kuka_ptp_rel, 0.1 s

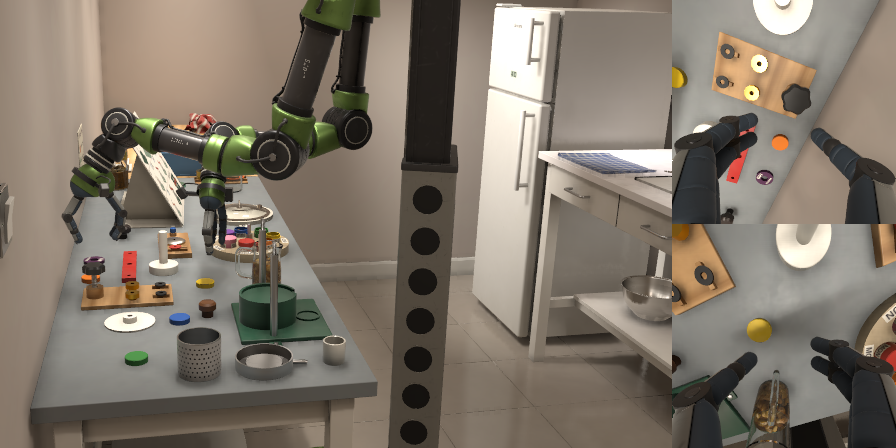R joints -38 -3 97 33 -72 121, 366 71 90, 0 -1 -100, 5 -100 1, 58, tips 0 -38 145, 12 37 147, -12 37 146. L joints -5 10 91 -25 -71 -138, 579 221 141, -1 -2 -100, 82 58 -2, 58, tips 0 39 145, 12 -36 147, -12 -37 147. Torso joints 811. Base. Camera -129 1826 665, 12 -95 -28, -99 -13 3

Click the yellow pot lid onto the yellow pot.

R: PTP_REL {A1 -0.40, A2 0.64, A3 -1.84, A4 0.12, A5 1.23, A6 -0.34}
L: PTP_REL {A1 -0.02, A2 -0.02, A3 0.05, A4 -0.02, A5 -0.02, A6 0.01}
L: GRIP(58.5)
